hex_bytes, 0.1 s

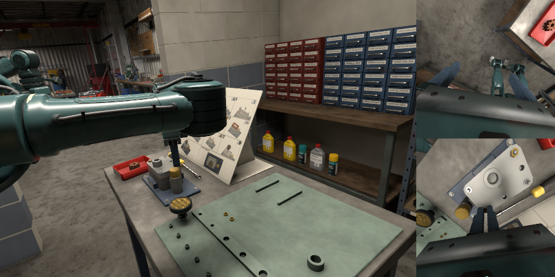R -128 296 672, 0 100 0, -15 0 99, 9. L -586 163 815, 0 100 0, 82 0 -58, 110. Base. Camera 376, -3 33 94, 99 10 0

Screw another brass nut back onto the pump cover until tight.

8008008007FE8019E8FFF800800800800800800000800800800
